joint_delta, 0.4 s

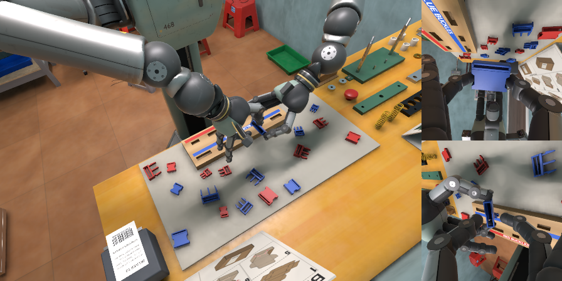R joints 121 33 -125 108 -29 27 -94, 532 -15 167, 1 57 -82, 0 -82 -57, 24, tips 0 -22 145, 23 102 129, 0 20 146, -23 103 129. L joints 102 47 -115 108 -21 25 -17, 528 20 137, 0 -81 -59, 100 0 1, 42, tips 0 29 144, 23 -84 143, 0 -31 146, -23 -78 145. Torso joints 656. Base. Camera 841 -244 646, -56 20 -80, 48 87 -12

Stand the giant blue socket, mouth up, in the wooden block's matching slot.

R499476504515495462504501t500500500i500500500m500500500r500500500 L500499500499500500501485t500486496i500496497m500523494r500500500 B500500500
